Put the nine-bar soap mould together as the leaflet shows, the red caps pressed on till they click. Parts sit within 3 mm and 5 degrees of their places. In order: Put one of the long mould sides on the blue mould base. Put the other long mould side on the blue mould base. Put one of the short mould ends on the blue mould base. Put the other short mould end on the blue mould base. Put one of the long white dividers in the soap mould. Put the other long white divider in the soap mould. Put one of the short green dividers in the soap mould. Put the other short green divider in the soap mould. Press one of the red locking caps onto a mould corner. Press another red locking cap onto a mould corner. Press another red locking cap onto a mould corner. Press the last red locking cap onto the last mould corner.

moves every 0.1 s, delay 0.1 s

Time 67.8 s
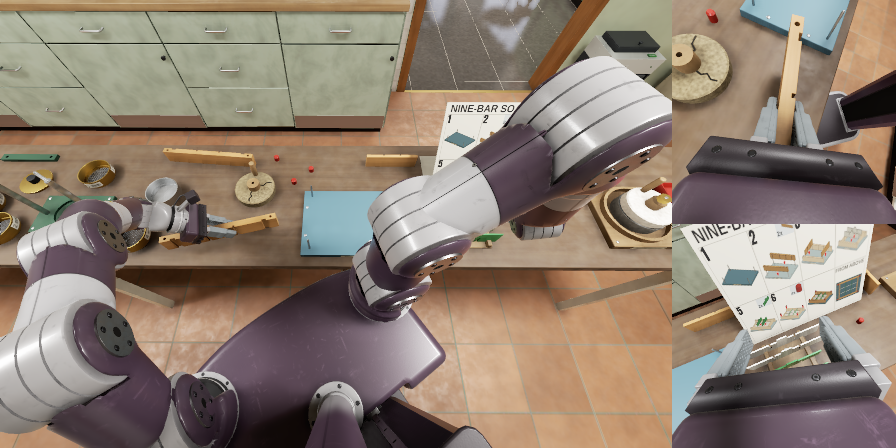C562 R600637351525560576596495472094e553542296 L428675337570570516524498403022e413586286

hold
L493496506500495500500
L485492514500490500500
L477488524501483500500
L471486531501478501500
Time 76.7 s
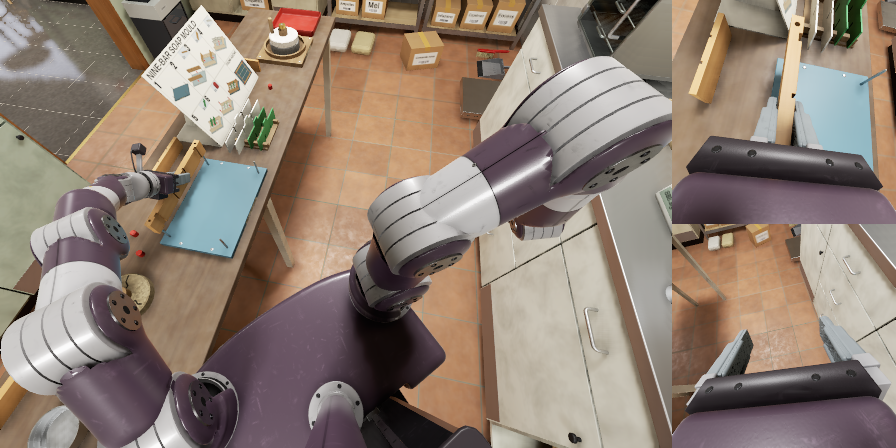C562 R601637351525560576596495472094e554542296 L383672381515570570598499480022e407594292

L500503498
L500504498
L500504498
L500504499
L500504499
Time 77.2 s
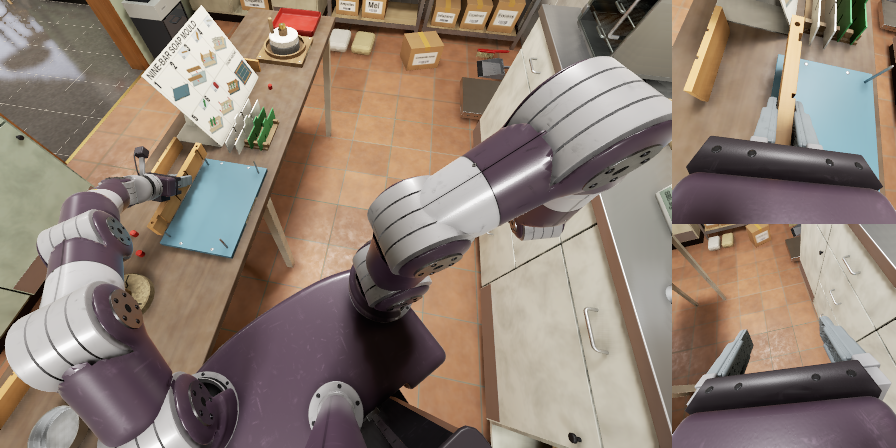C562 R601637351525560576596495472094e554542296 L383675381515570570598499481022e406596292

L500504498
L500504498
L500504499
L500503499
L500503498
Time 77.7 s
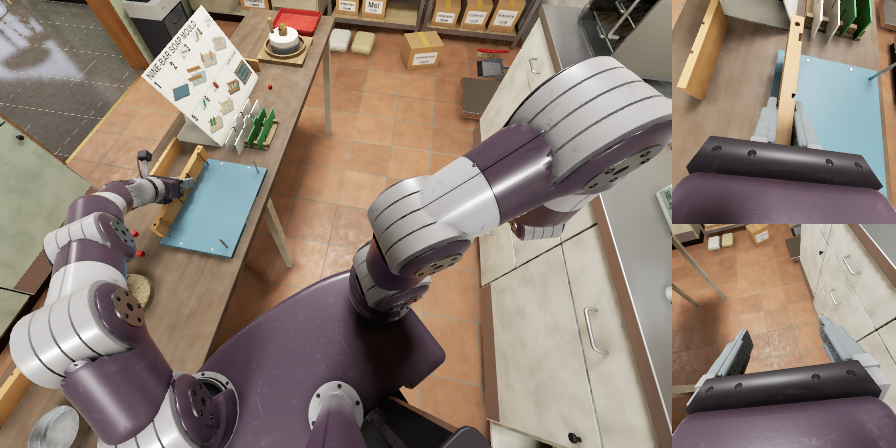C562 R601637351525560576596495472094e554542295 L383678381515570570598499480022e406599292

L500504498
L500504499
L500504499
L500504498
L500504498
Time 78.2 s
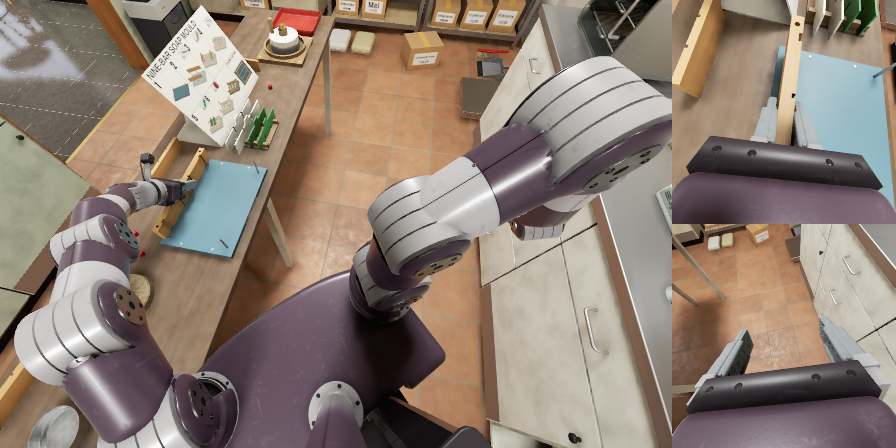C562 R601637351525560576596495472094e554542295 L383681381515570570598499480022e406601293

L500504499
L500504499
L500504498
L500504498
L500504498
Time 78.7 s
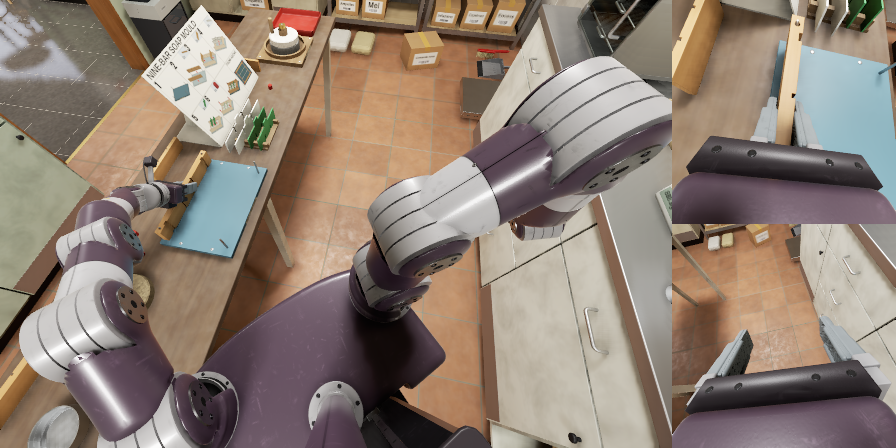C562 R601637351525560576596495472094e554542295 L384684381515570570598499480022e406604293

L500504498
L500503499
L500503499
L500499499
hold
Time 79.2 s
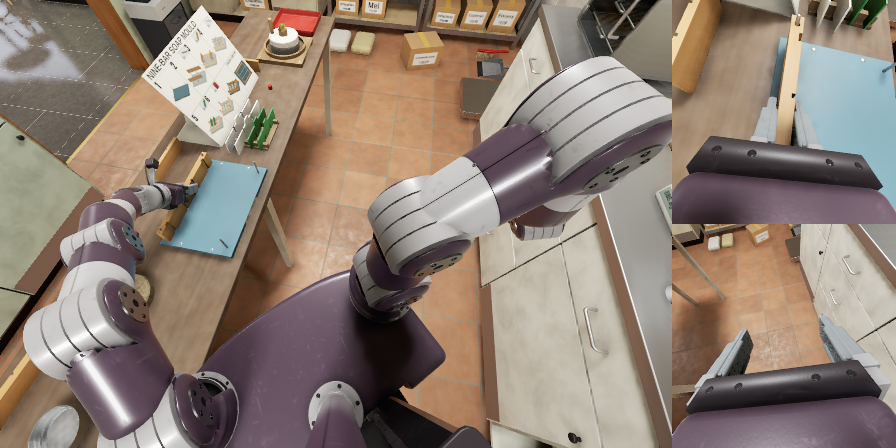C562 R600637351525560576596495472094e553542296 L383685382515570570598499480022e405605294

hold
hold
hold
hold
L500499499500500500511
hold
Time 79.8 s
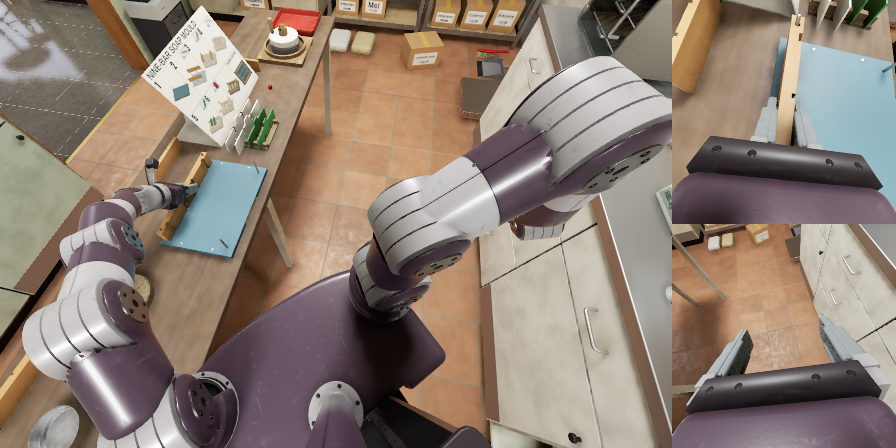C562 R600637351525560576596495472094e554542296 L383685381515570570598499480022e406605293

hold
hold
L500497499
L500487498
L500475498
L497461495
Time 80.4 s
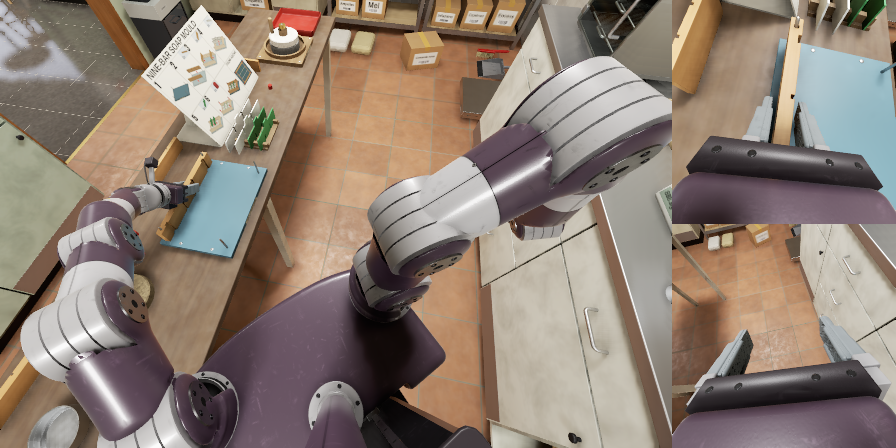C562 R601637351525560576596495472094e554542295 L384683381515570570598499481033e406603293

L491453489500500500503
L477468475
L464487462500501500503
L459499454500502499500
L459502452
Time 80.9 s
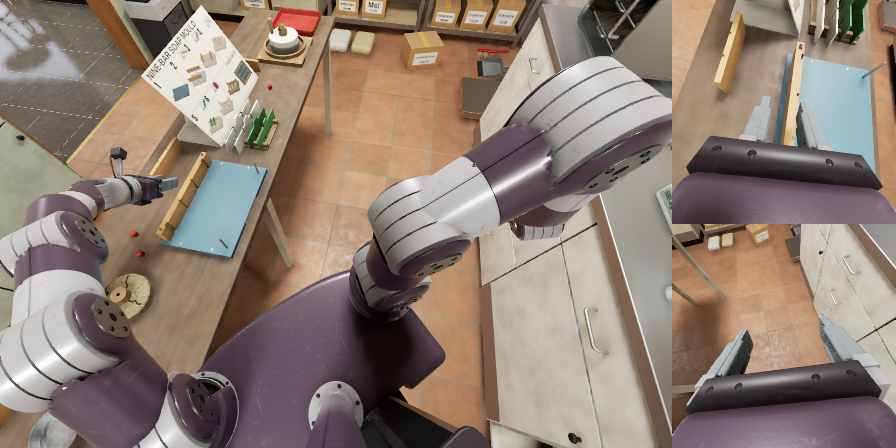C562 R600637351525560576596495473094e553542296 L374667372514570570598499481038e402589286

L461503450500502500500
L463503449
L465503448
L466504447499501500500
L467504447499502501500
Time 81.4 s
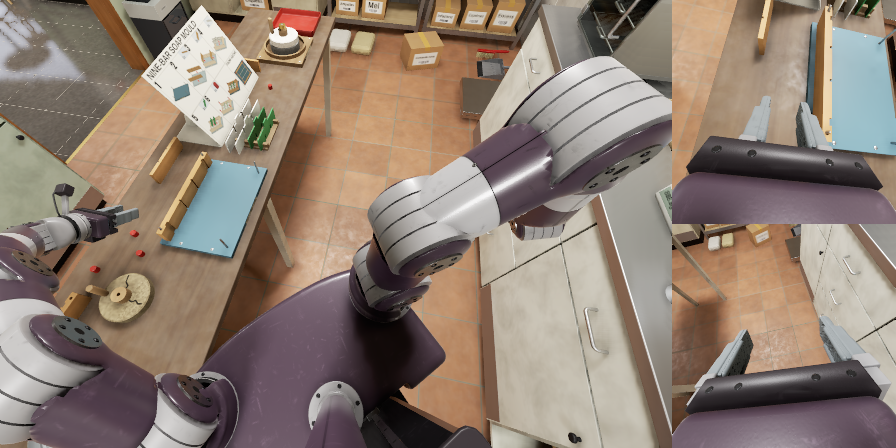C562 R601637351525560576596495473094e554542296 L354668345516569570598499479038e390588272

L469504446
L471503445500501500500
L473503444500501500500
L475503442
L477503442499502500500
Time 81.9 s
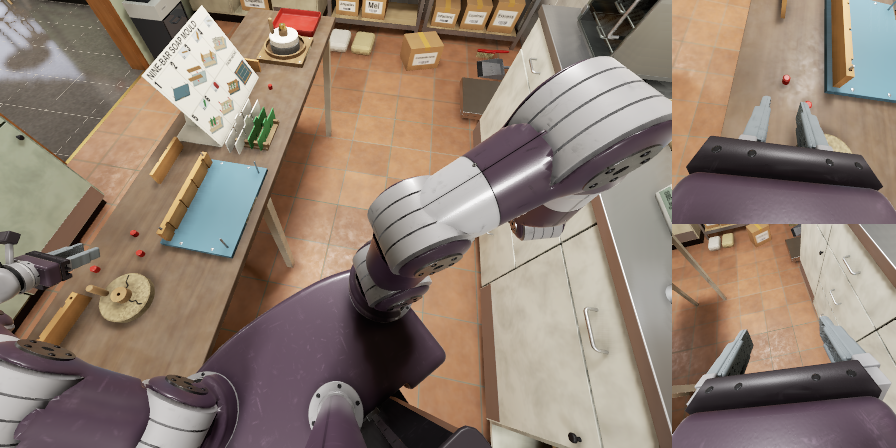C562 R601637351525560576596495473094e554542296 L339669320517569570597499477038e381590256

L479503441
L481504440500501500500
L482503439500501501500
L484503439
L486503441499501500500
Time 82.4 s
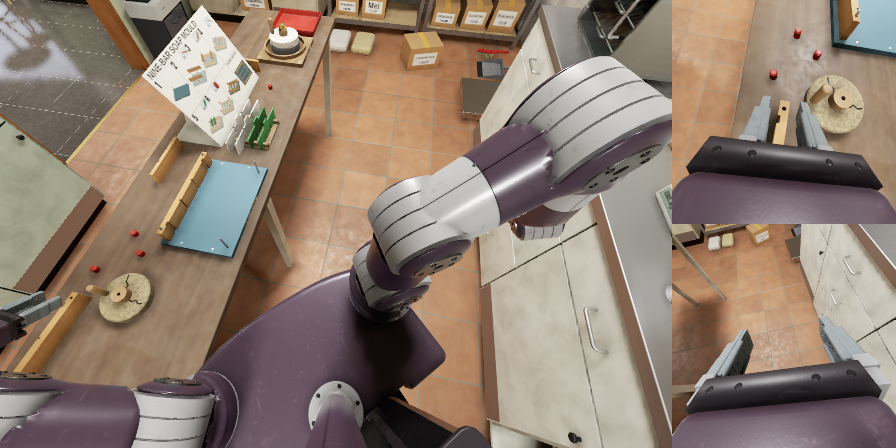C562 R601637351525560576596495473094e554542296 L326671285518569570597500474038e374595239

L488504445499502500500
L492503457
L495502471500501500500
L498501486
L500500495
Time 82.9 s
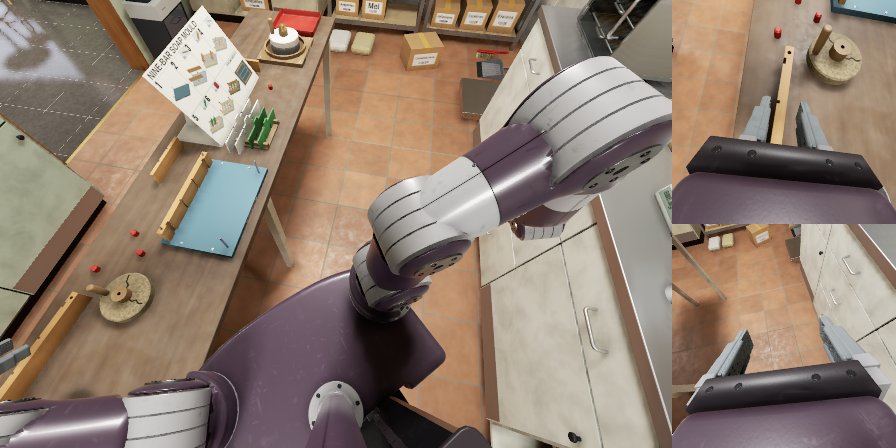C562 R601637352525560576596495473094e554542296 L321672261520569570596500473038e371603226

hold
hold
hold
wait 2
L501499501
hold
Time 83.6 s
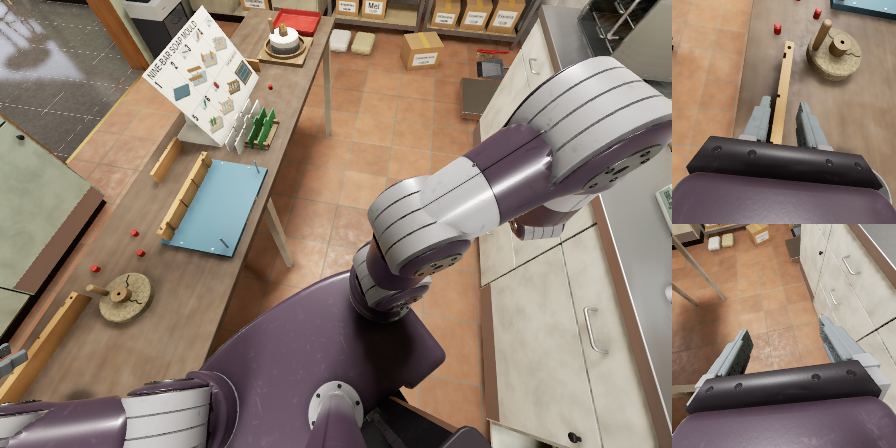C562 R601637352525560576596495472094e554542296 L320673259520569569596500472038e371603225

L501499501
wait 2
L502504507
L503509512499500499500
L503512513
L502513509
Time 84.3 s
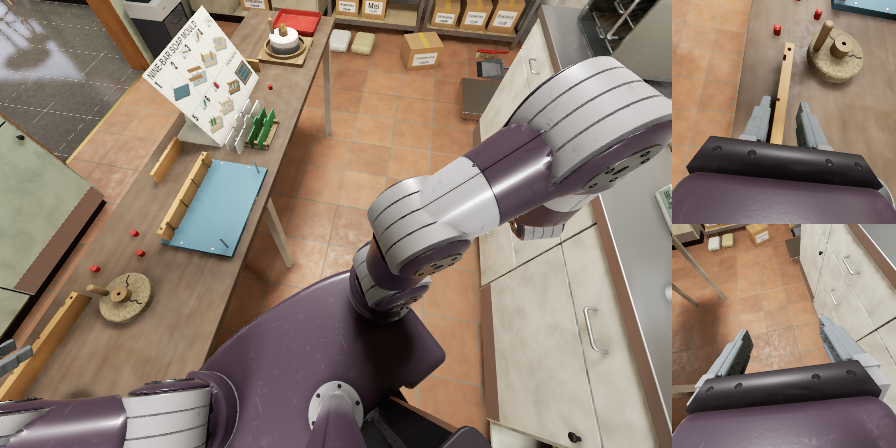C562 R601637352525560576596495472094e554542296 L321675262520569569596499472038e371604227

L501512505
L501511502
L500510501
L500511500
L501511500
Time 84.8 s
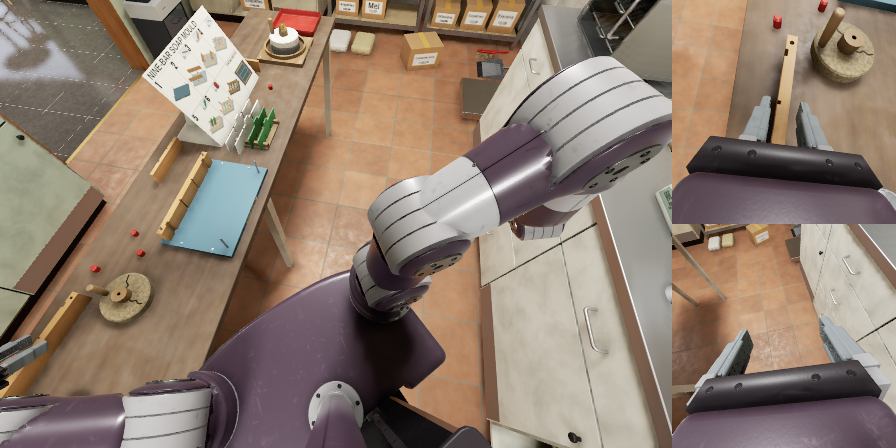C562 R601637352525560576596495472094e554542296 L322681265521570569596499472038e370609228

L501511500
L500510500
L500509500
L501506500
hold
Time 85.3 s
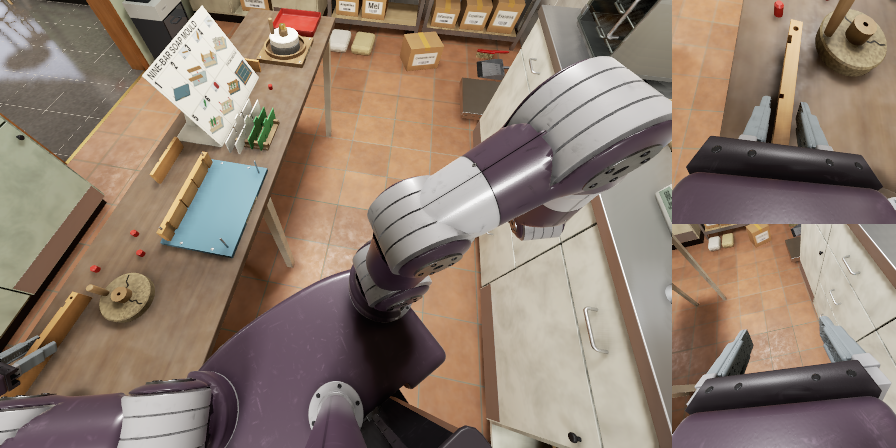C562 R601637352525560576596495472094e554542296 L322688265521570569596499472038e370615228

L501500500
L500500500500500500462
hold
hold
hold
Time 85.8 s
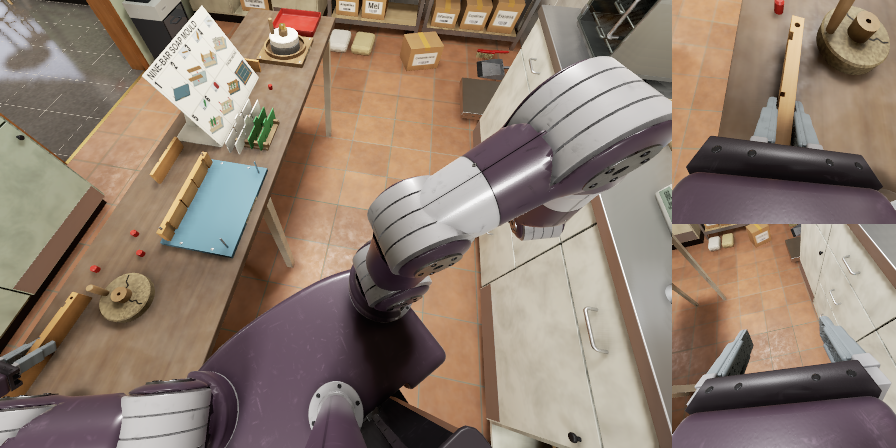C562 R601637352525560576596495472094e554542296 L321688265521570569596499472022e370616228

L501498500
L501492500
L500484501
L501475500
L501470500
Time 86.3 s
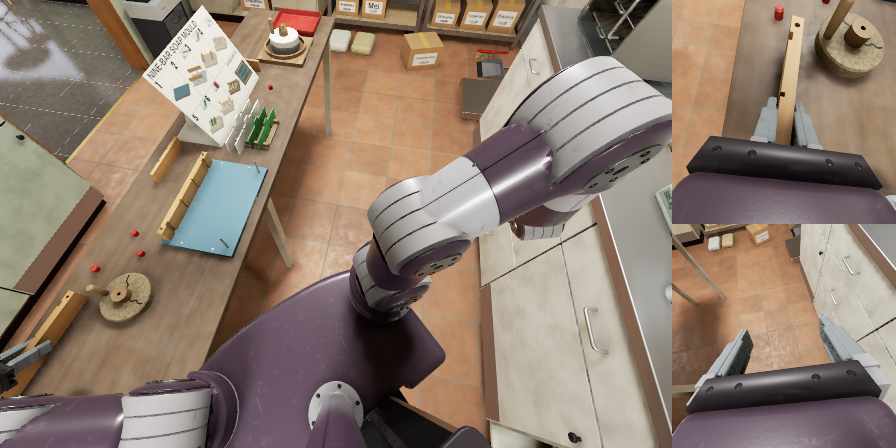C562 R601637352525560576596494472094e554542296 L322685265520570569596499473022e370612228

L501474500
L501480500e502489500
L501490500
hold
hold
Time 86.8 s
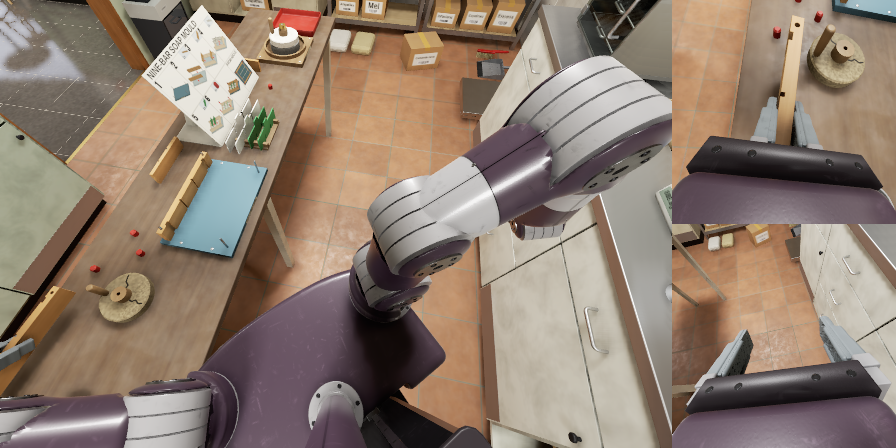C562 R601637352525560576596495472094e554542296 L322674265521570569596499472022e371604228

L506494509
L512488519
L520481531500499500500
L526478540
L530477546
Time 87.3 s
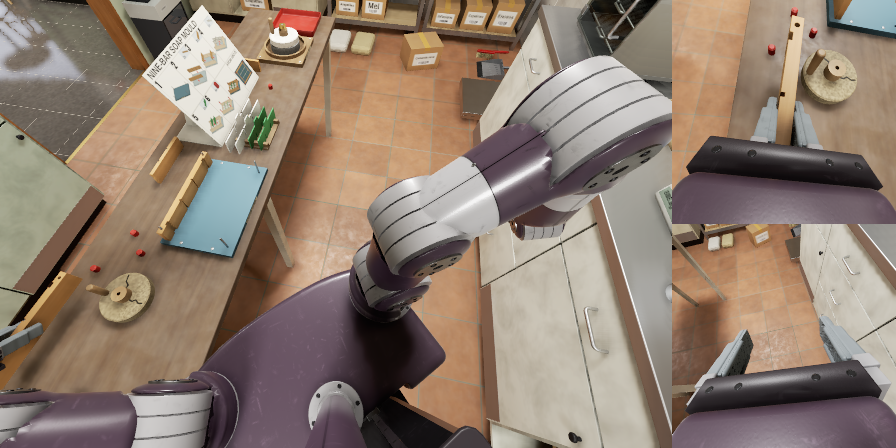C562 R601636352525560576596494472094e554542296 L328669275519570569597499474022e374596233

L532479548500500500500
L533481548
L534483547501500499500
L536487547501499499500
L538490547
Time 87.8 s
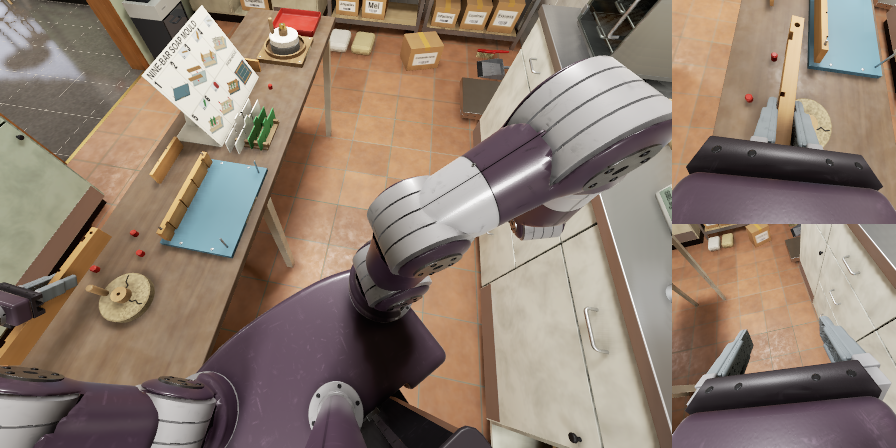C562 R601637351525560576596494472094e554542296 L345660300519570569597499475022e386579246

L540493547
L540495545
L541496544501499500500
L542497543
L544497542
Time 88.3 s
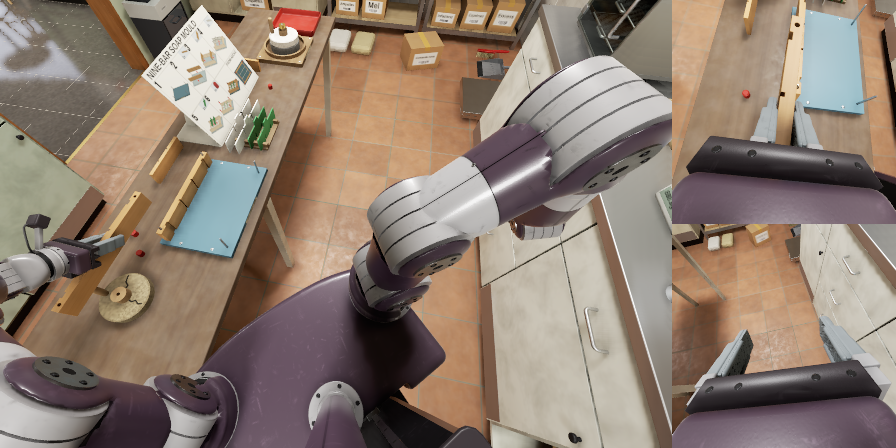C562 R601637351525560576596494472094e554542296 L366658325517570570597499477022e399571258

L545497541
L546498539500499499500
L546498538
Re501500500 L548499537501499500500e527502515
L548499536e527503515
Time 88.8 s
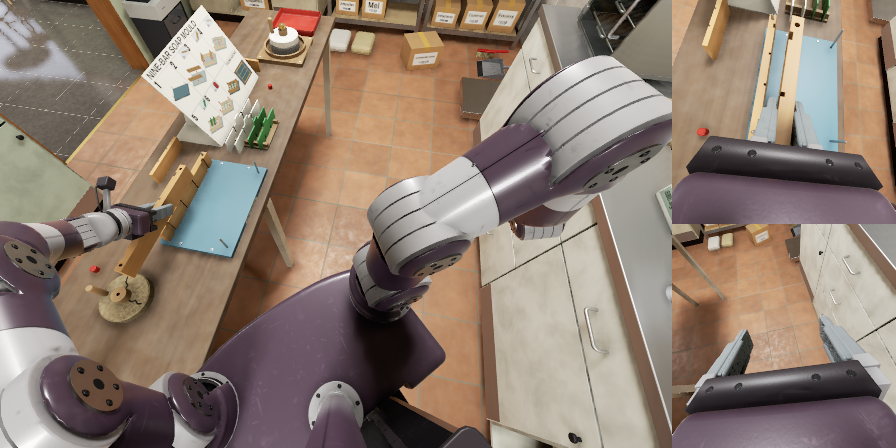C562 R601637351525560576596494472094e553542296 L390658347516570569598499478022e412568268

Re501500500 L549497535e526503514
L549497533501499500500e525502515
L551497532e526502516
Re501500500 L551499530e525505515
L543506524501500499500
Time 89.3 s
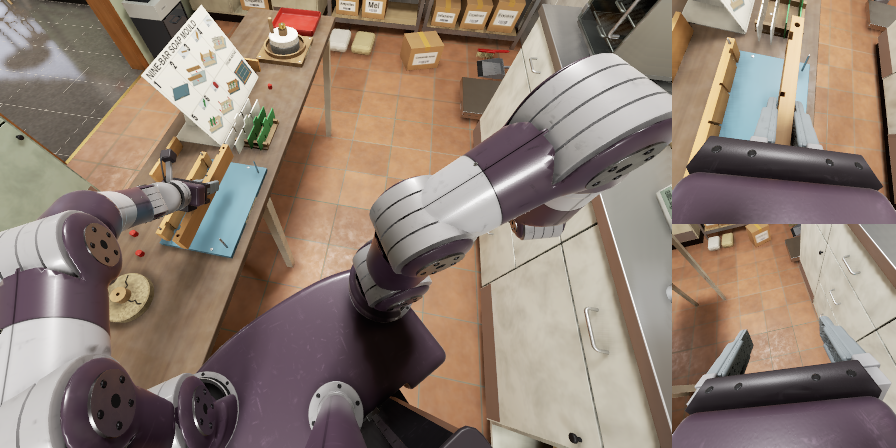C562 R600637351525560576596495472094e554542296 L414657364514570570598500480022e426570276

L534514519
L519518511
L507518504
L502511500500500500500
L500504499
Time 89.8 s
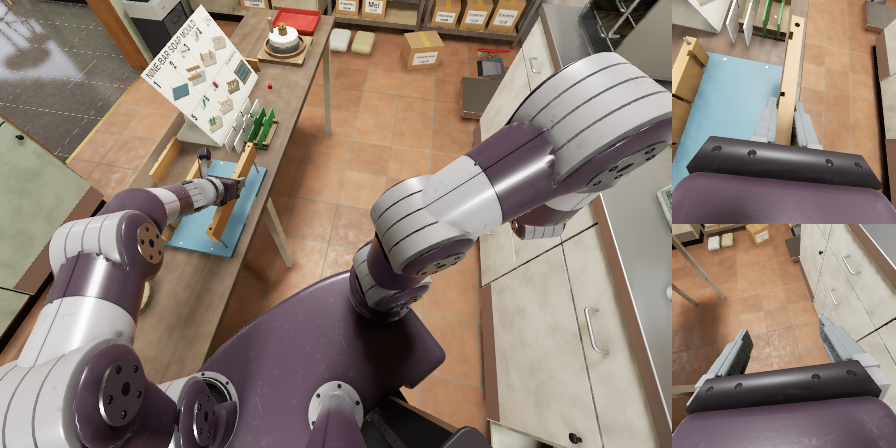C562 R600636351525560576596495472094e554541296 L429666372515569570598500480022e433578282

hold
hold
hold
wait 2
L499499498
hold
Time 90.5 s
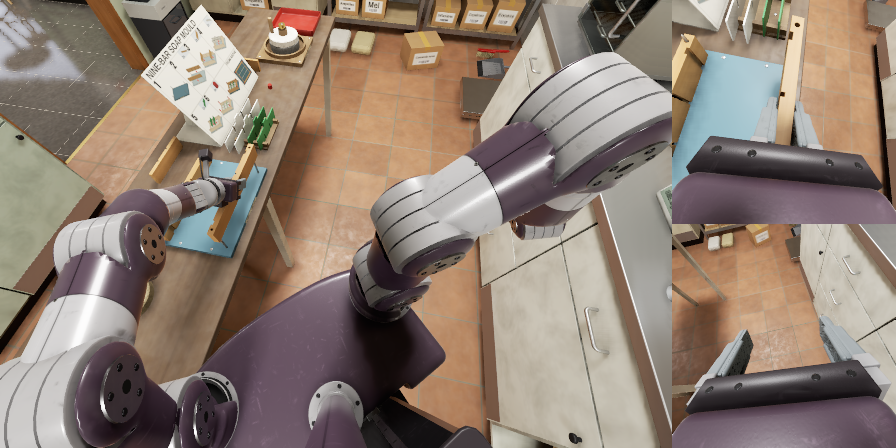C562 R600637351525560576596495472094e554541296 L429666372514570570598500480022e433579282

L499498499
hold
hold
hold
L498500499
L497502500499499500500
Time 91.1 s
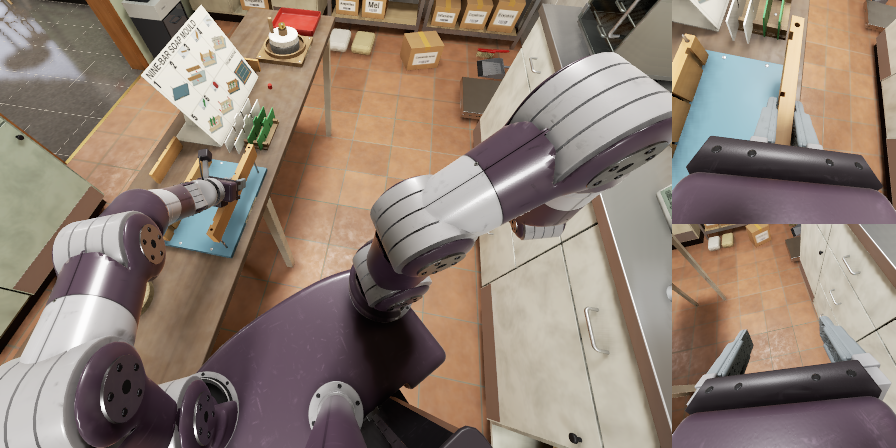C562 R600637351525560576596495472094e554541296 L429666372514570570598500480022e433578282

L498504500
L499505499
L500504499
L500504498
L500504498
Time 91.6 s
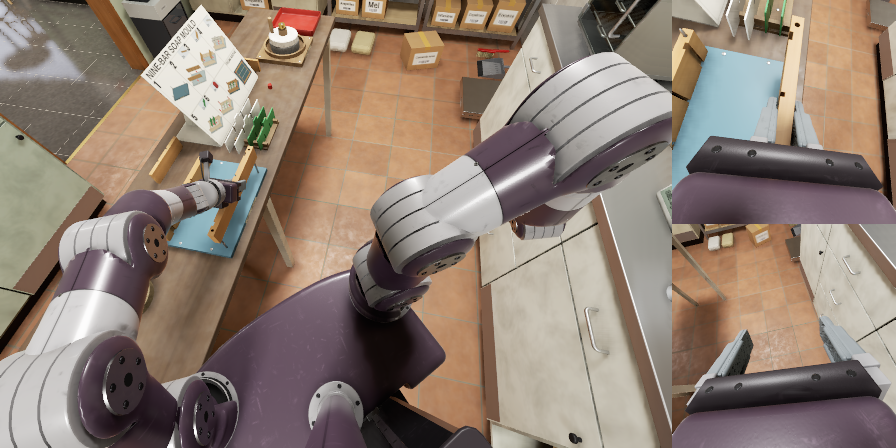C562 R600637351525560576596495472094e554541296 L428669373514570570598500481022e432580283

L499504499
L499504499
L499505499
L499505499
L499504499
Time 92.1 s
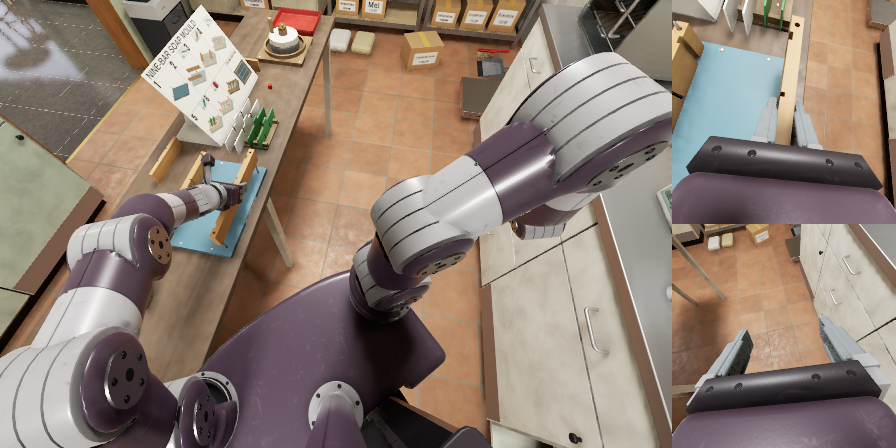C562 R600637351525560576596495472094e554541296 L428672373514570570598500481022e432583284

L499504499
L500505499
L500505499
L499504499
L499504499
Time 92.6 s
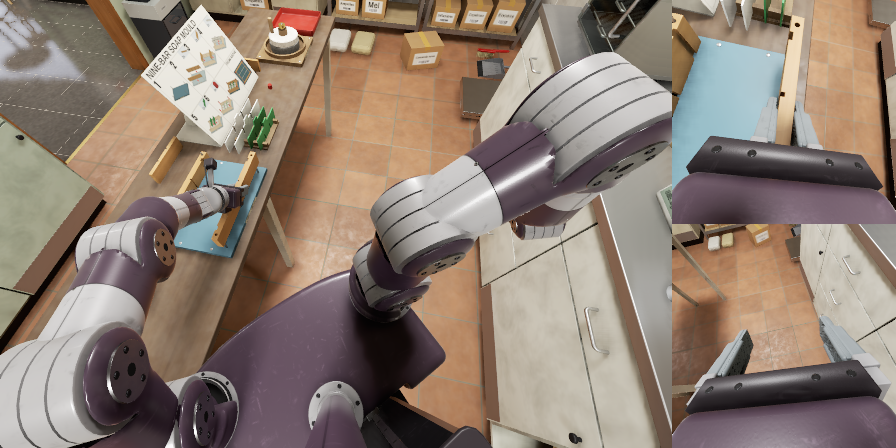C562 R600636351525560576596495472094e554541296 L428675373514570570598500481022e432585284

L499504499
L500505499
L500505499
L499504499
L499504499
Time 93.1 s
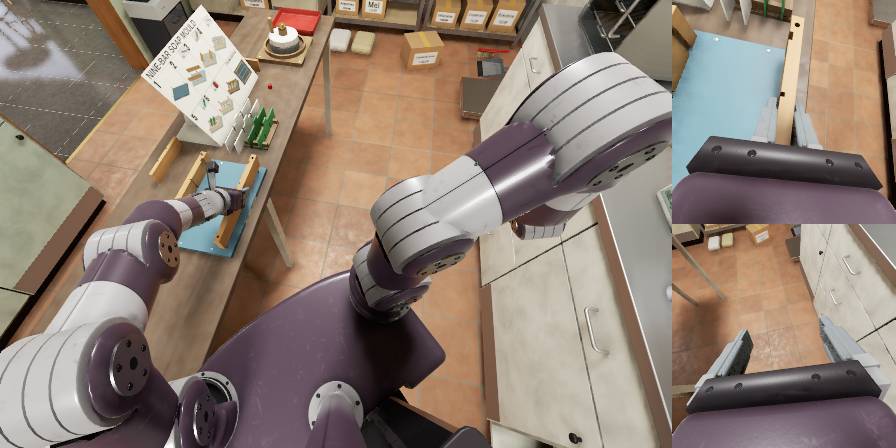C562 R600636351525560576596495472094e554541296 L428678372514570570598500481022e432588284

L499505499
L500504499
L500504499
L499504499
L499504499
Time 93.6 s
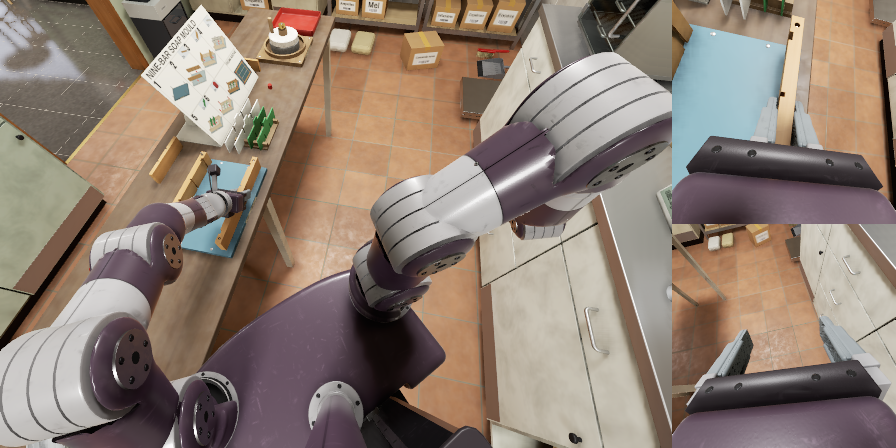C562 R600636351525560576596495472094e554541296 L428681372514570570598500481022e432591285

L499504499
L500505499
L500505499
L499504499
L499504499
